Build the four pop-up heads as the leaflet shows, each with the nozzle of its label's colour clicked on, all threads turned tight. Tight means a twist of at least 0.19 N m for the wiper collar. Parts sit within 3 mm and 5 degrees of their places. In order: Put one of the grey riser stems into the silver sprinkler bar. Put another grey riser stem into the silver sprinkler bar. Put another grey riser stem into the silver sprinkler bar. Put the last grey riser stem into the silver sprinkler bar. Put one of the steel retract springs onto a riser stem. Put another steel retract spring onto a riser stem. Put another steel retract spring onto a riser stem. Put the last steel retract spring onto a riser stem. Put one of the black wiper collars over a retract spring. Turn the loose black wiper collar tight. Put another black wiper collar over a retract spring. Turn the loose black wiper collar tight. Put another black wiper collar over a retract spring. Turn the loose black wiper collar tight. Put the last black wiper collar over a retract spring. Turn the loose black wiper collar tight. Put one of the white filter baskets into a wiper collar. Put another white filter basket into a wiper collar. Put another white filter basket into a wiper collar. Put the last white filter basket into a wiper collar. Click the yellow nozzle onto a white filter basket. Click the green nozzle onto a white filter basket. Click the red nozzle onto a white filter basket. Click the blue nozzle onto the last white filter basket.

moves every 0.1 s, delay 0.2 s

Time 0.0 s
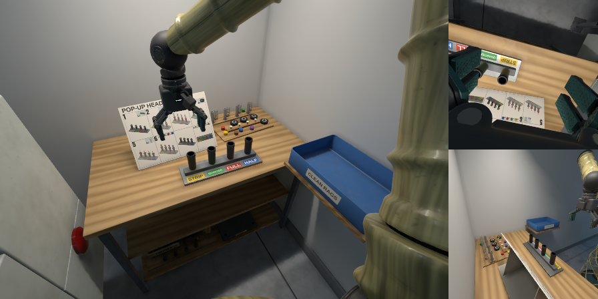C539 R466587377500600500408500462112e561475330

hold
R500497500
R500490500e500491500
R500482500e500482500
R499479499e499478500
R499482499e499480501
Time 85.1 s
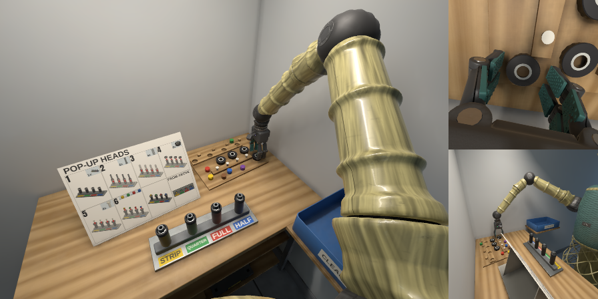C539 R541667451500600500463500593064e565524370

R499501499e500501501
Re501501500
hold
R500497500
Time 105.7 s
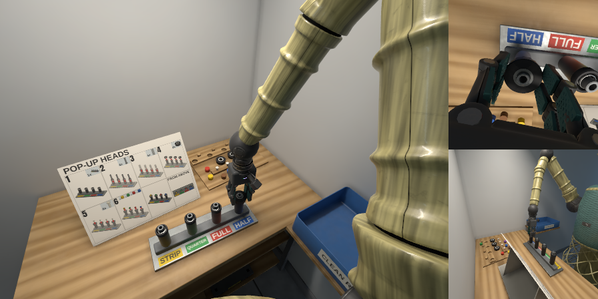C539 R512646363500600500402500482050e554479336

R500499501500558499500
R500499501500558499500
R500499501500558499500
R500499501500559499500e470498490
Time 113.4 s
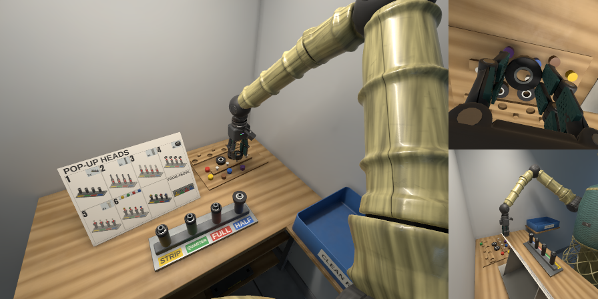C539 R512644421500600501416501446050e574506357

R481488437499446500500e520497490
R480489436498447500500e517498492
R479489436499448500500e513499494
R480489436499450500500e508498496
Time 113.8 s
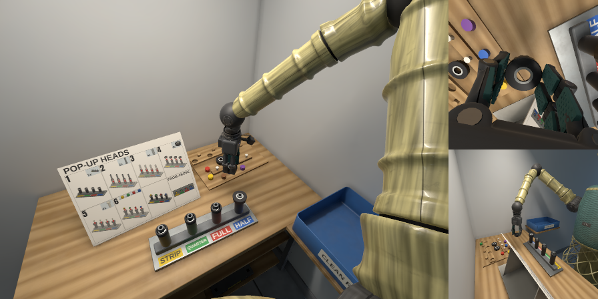C539 R504639394500600501481501402050e583502352

R480488437499454500500e503497497
R481489442499461500500e499497498
R484491448499467500500
R487497457498475500500
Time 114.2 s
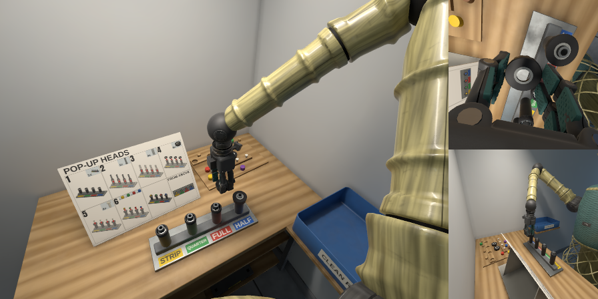C539 R496635367500600501552501415050e586500349

R490503467498482500500
R494509481499488500500
R497511492499493500500
R499507498
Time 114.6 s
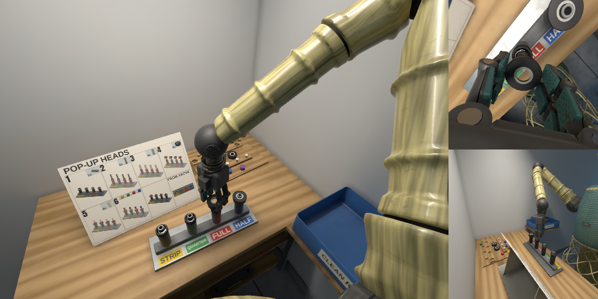C539 R490632349500600501579500439050e582498349

hold
hold
hold
hold
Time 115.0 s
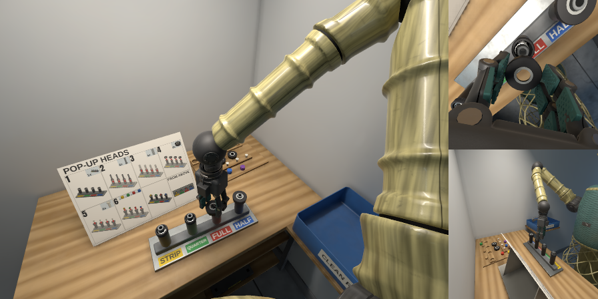C539 R489636346500600500585500447050e580499351

R501501506
R503502513e508507503
R504503515e509508503
R504504513e506506503
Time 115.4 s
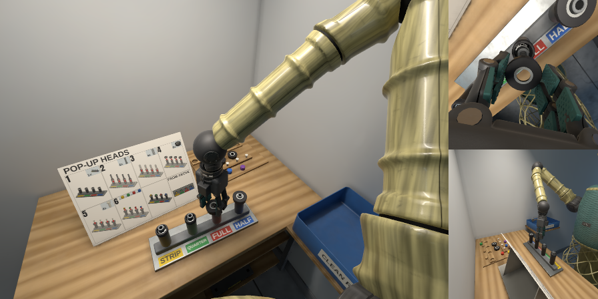C539 R490636348500600500585500447050e580499351

R502505508501500500500e501504503
R500506504
R500507501
R500507500
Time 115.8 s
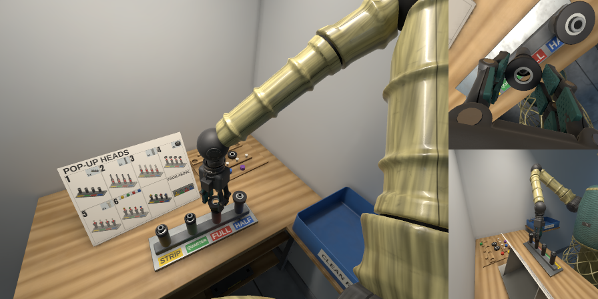C539 R491638352500600500585500447050e583502352

R500507500
R499507500
R499506500
R500504500
